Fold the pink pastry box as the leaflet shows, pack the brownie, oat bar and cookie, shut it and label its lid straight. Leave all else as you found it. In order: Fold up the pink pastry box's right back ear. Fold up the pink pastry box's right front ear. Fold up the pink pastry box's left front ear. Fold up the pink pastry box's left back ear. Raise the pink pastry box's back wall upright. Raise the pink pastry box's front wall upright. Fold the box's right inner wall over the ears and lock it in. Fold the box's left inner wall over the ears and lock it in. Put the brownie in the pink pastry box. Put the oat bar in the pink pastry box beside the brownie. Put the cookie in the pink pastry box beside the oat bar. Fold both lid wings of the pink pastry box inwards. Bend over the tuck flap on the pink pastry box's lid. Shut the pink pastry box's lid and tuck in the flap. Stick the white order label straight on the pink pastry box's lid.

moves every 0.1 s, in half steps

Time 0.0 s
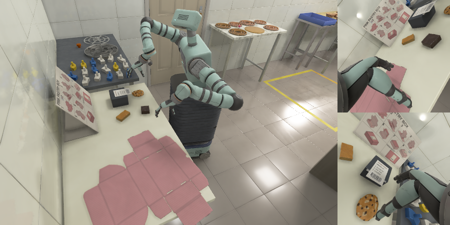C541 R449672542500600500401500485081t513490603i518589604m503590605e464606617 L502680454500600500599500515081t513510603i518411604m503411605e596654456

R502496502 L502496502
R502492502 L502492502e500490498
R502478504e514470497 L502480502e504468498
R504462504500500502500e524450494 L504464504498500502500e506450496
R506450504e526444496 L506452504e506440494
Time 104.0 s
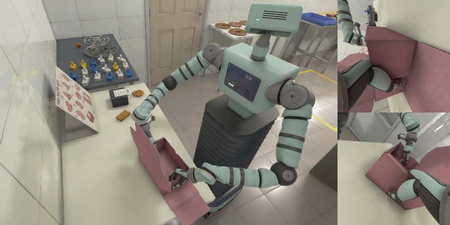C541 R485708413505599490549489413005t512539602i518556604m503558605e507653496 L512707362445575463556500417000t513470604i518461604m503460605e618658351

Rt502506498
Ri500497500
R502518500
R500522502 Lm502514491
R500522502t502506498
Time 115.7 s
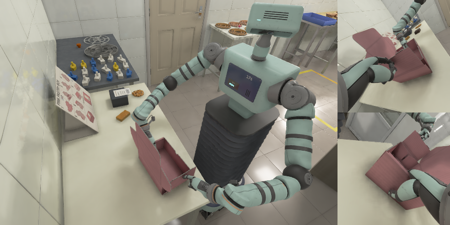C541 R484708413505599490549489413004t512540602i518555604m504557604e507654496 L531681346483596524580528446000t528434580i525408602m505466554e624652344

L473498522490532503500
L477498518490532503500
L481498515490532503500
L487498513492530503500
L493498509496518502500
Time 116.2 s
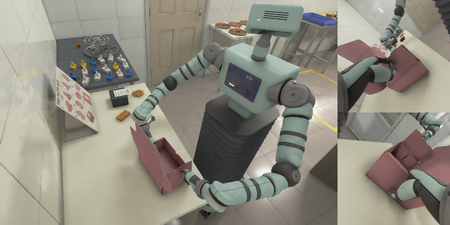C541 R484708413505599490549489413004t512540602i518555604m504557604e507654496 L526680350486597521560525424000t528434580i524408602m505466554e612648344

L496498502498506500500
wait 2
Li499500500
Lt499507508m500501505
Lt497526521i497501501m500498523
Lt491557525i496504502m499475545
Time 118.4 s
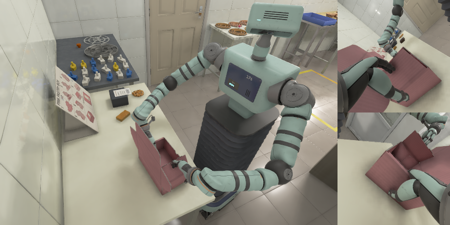C541 R484708413505599490549489413004t512540602i518555604m504557604e507654496 L519680362483597518557524422064t513500605i517425606m503423605e608650348

L484522523t500495500i501503500m500505500
L485526521498500498500i500503500m500505500
L485530519498500496500t500496500i500503500m500505500
L487534515496500496500t500496500i500503500m500505500
L491538511494500496500t500496500i500504500m500505500
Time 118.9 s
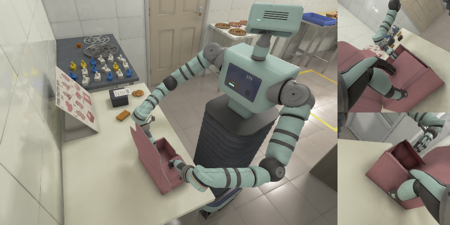C541 R484708413505599490549489413004t512540602i518555604m504557604e507654496 L516688367485598515558521421052t513494605i518428606m503430605e604653352

L494540506494500496500t500496500m500505500
L496538502494500496500t500496500i500504500m500505500
L498538498494498494500t500496500i500504500m500505500
L500534496492500495500t500496500i500505500m500505500
L500528496490502495500t500496500i500505500m500501500
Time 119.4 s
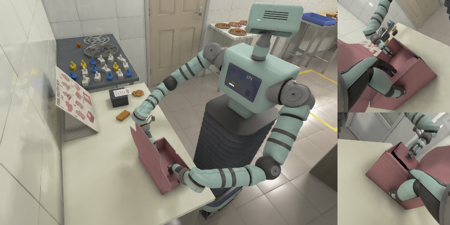C541 R484708413505599490549489413004t512540602i518555604m504557604e507654496 L515698367489599509558514420040t513488605i517435606m503436605e602655355

L500524494490502495500t500496500i500506500m500499500
L500522494490502495500t500496500i500503500
L500520494489500493500t500496500i500500499
L498518494489500493500t500496500i500499500
L498516496489500493500t500495500
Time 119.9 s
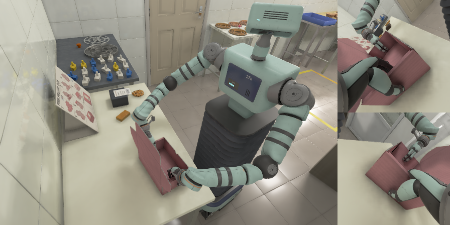C541 R484708413505599490549489413004t512540602i518555604m504557604e507654495 L516703365495600499558503419035t513482605i518436605m503435605e600655356

L500514498489500493500t500495500
L500512498492500497500t500495500
L502506496500500500500t500495500
L502502494506500504500t500493498i500506499m500503499
L503502492509500507500t501483494i500514497m500507498
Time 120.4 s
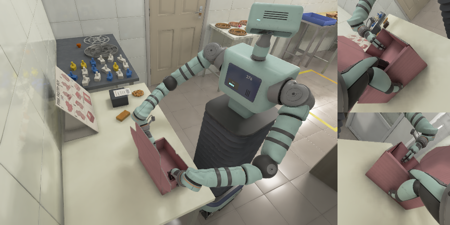C541 R484708413505599490549489413004t512540602i518555604m504557604e507654496 L516705365495600498558502419027t513476604i518437605m503436605e600655356

L503500492511500507500t503474489i499521494m500511497
L504500494510500505500t503475489i499520494
L504500494510500505500i500521494m500509498
L503498492511500507500t503477490i500521493m500510498
L503498492509500507500t503478490i499520493m500509498
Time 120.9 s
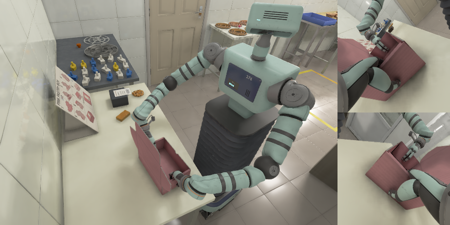C541 R484708413505599490549489413004t512540602i518555604m504557604e507654496 L517705363488599508558513419010t513466601i518445604m503443604e602656356

L504500494509500507500t503479491i499519494m501508498
L502500496508500505500i500516494m501507498
Lt503482492i500516494
L500498498502500500500i499517493m500508497
Lt502481491
Li499518493
L500500500t502484493i499515495m500507498
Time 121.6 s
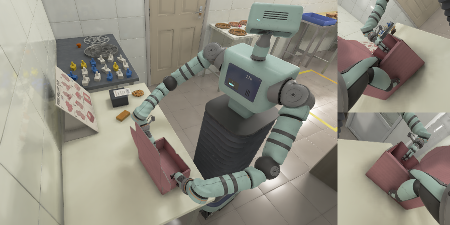C541 R484708413505599490549488413004t512540602i518555604m504557604e507654496 L518706362485598512557518420004t513463602i518448604m504446603e603657356

L498504500500500496500t501488495i499512496m500505498
L498508500498500494500t501491497i500510497m500504499
L496510502497500492500t501493498i500508497m500503499
L496516502497498490500t501495498
L496520502497498490500i500507497m500502499
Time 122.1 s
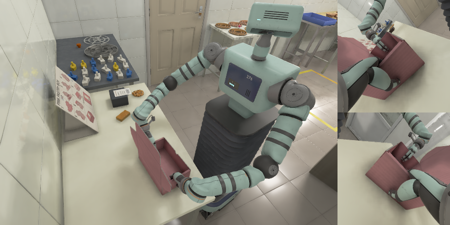C541 R484708413505599490549489413004t512540602i518555604m504557604e507654495 L517707362490599510558514420005t513465602i517448604m504447604e601656357

L496520502497500492500t501495498i500506498
L498516500t501495499
L500514500498500498500i499504499m500501500
Lt500495499
Li500504499
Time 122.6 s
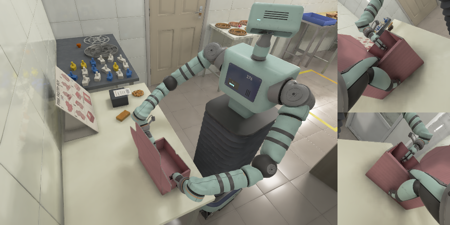C541 R484708413505599490549489413004t512540602i518555604m504557604e507654495 L517708363493599509559511420006t513466603i517449604m504447604e600656357

L498514500
L498518500i500505499
L498522500
L498524500t501493497i500504499
L498524500
L498526500
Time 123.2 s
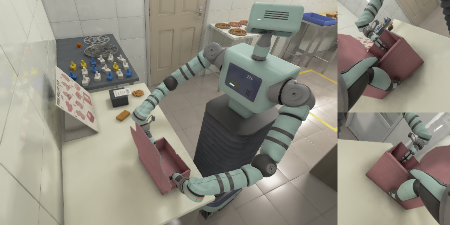C541 R485708413505599490548489413004t512540602i518555604m504557604e507654495 L517708363493599509559511420006t513466603i518449604m504447603e599656357

R500528502
hold
hold
R500520502t503515492i499490497m500495498 L500518500t500495499i500503499m500500501
R500512502t501504499i500498500m500499500 L500510500t500499500i500501500m500500501
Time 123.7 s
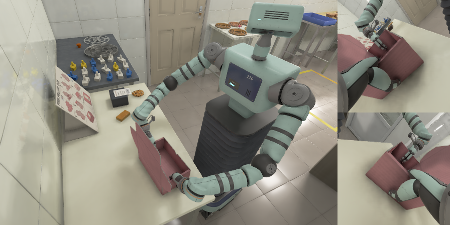C541 R485708413505599490548489413004t512540602i518555604m504557604e507654495 L517708363493599508559511420006t513466602i518449604m504447604e599656357

R500506502t500499500i500501500m500501500 L500504500t500501500i500499500m500499500
R500498502t500499500i500501500m500501500 L502496500t500501500i500499500m500499499
R500492502t500498500i500501500m500502500 L502490500t500502500i500498500m500498499
R500486502t500498500i500502500m500502500 L502484502t500503500i500498500m500497500
R502486504t500489501i500507500m500507500 L504486502t500510501i500493501m500493501
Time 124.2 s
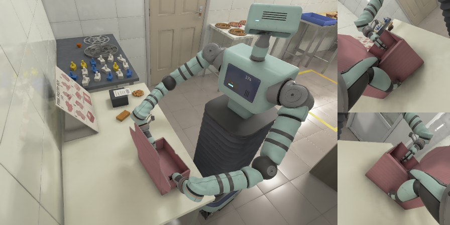C541 R484707413505599491549490413010t512537602i518558605m504560605e506653497 L517707362494599508559510420011t513469603i518446605m504444604e601656356

R504492504t501483502i500510500m500507500 Lt500511501i500491500m500493501
Rt501484501i500506500m500505500 Lt500510501i500494500
Rt501490501i500501500m499500500 Lt500507501i500498500m500499501
Rt500495500i500497500m500498500
Rt500497500i500496500m500496500
